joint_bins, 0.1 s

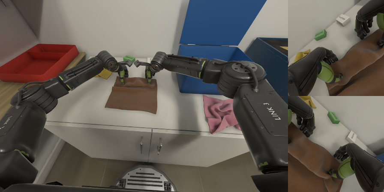R joints 91 11 -105 63 70 -49 56, 648 5 22, -2 9 -100, 98 18 0, 42, tips 15 18 124, 21 75 125, 4 76 125, -13 76 122, -27 78 109. L joints 73 33 -72 76 57 -63 39, 638 155 21, -4 -9 -99, -99 12 3, 44, tips 15 -17 124, 21 -76 125, 4 -77 125, -13 -76 122, -28 -78 109. Torso joints 297. Base. Head 3 49. Camera 101 5 483, 66 3 -75, 5 -100 0

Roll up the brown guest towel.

128 128 128 128 128 128 128 96 128 132 127 128 126 128 128 127 128 128 126 128 128 126 128 128 128 128 128 128 128 128 101 128 124 128 128 130 128 128 129 128 128 130 128 128 130 128 128 128 128 128 128 128
